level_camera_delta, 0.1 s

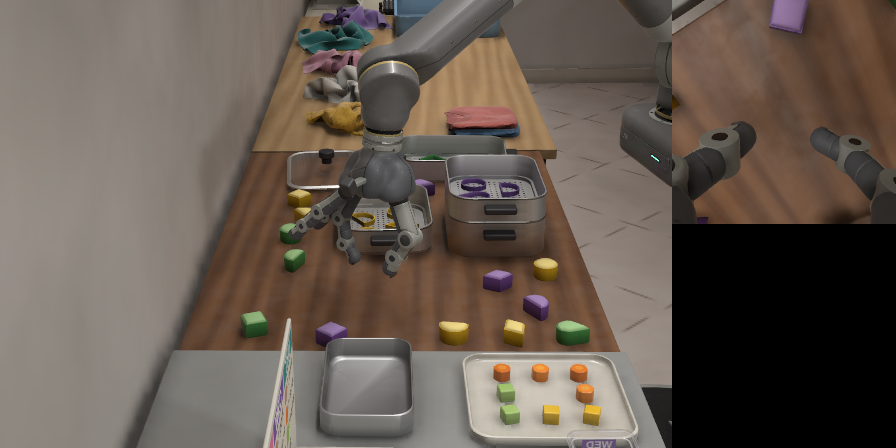R 40 682 1496, -10 100 -3, -82 -6 57, 43, tips 0 -35 176, 30 124 157, 0 32 178, -30 126 156. Base. Camera 788, -1 39 92, 100 2 0

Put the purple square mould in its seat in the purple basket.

R481507474500505501500t500500500i500501500m500500500r500499501
